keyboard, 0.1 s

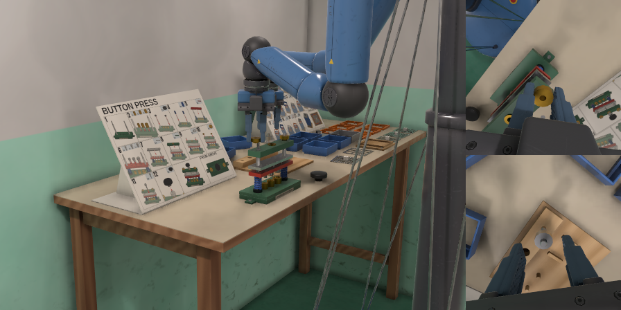R 124 385 1939, 0 100 0, 98 0 20, 50. L 61 320 1458, 0 100 0, -100 0 5, 25. Base. Camera 502, 0 25 97, 100 0 0

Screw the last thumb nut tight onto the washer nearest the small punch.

L> d3 r1 w4 q4 x9
